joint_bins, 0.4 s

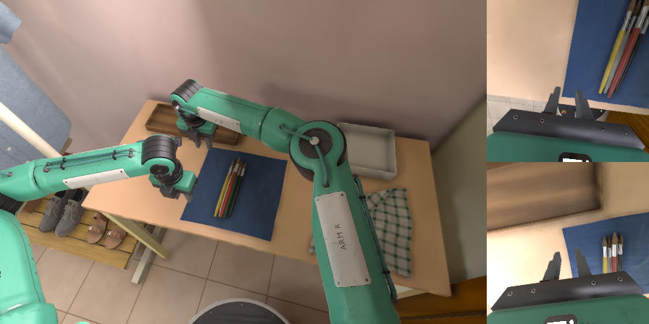R joints 102 -6 -108 56 -70 81 -110, 673 114 75, 1 0 -100, -20 -98 0, 28. L joints 92 42 -90 119 93 -91 64, 488 150 72, -1 0 -100, -21 -98 1, 30. Torso joints 484. Base. Camera 173 -84 751, 54 8 -84, 6 -100 -6

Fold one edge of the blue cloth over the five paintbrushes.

114 125 121 125 120 121 124 66 110 130 121 128 108 143 126 70 128 128 128 128
